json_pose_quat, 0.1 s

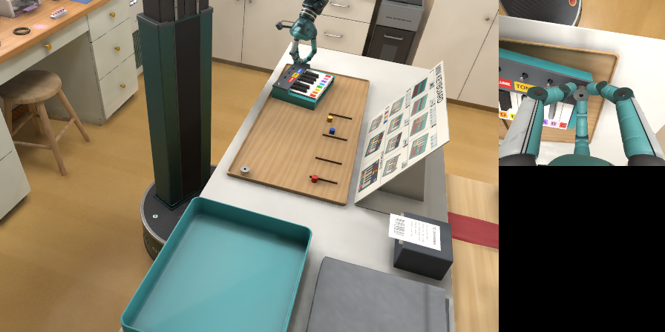R 130 387 854, 1 1 -100, -2 100 1, 19, tips 0 -18 151, 14 8 150, -16 9 151. Base. Camera 932 -874 1575, -47 59 -65, 74 66 7
{"arm": {"position": [0.130, 0.387, 0.854], "rotation": [0.006, -0.011, 1.000, 0.005], "gripper": 0.019, "thumb": [0.000, -0.018, 0.151], "index": [0.014, 0.008, 0.150], "middle": [-0.016, 0.009, 0.151]}, "base": [0.000, 0.000, 0.000]}

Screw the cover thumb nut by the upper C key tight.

{"arm": {"position": [0.131, 0.385, 0.855], "rotation": [0.002, 0.227, 0.974, 0.003], "gripper": 0.004, "thumb": [0.000, 0.002, 0.140], "index": [-0.009, -0.006, 0.134], "middle": [0.009, -0.007, 0.134]}}
